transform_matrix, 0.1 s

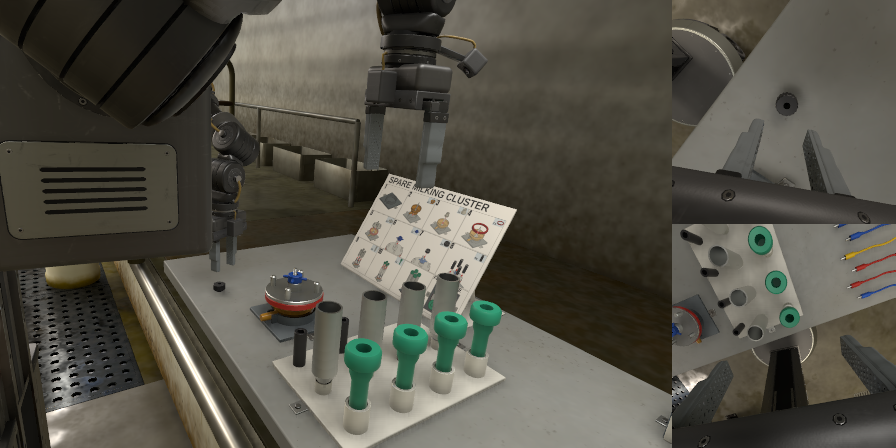R 372 -101 380, 0 0 -100, 0 -100 0, 110. L 262 398 68, 0 0 -100, 81 59 0, 41. Base. Camera 63 -543 460, 44 85 -29, 89 -44 7
right matrix: 1.000 0.000 0.000 0.372 0.000 -1.000 0.000 -0.101 0.000 0.000 -1.000 0.380; gripper: 0.110
left matrix: -0.588 0.809 -0.001 0.262 0.809 0.588 -0.002 0.398 -0.002 -0.002 -1.000 0.068; gripper: 0.041
base: 0.000 0.000 0.000

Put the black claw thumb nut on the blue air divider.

right matrix: 1.000 0.000 -0.001 0.373 0.000 -1.000 0.000 -0.102 -0.001 0.000 -1.000 0.380
left matrix: -0.611 0.792 0.000 0.255 0.792 0.611 -0.002 0.408 -0.002 -0.001 -1.000 0.063
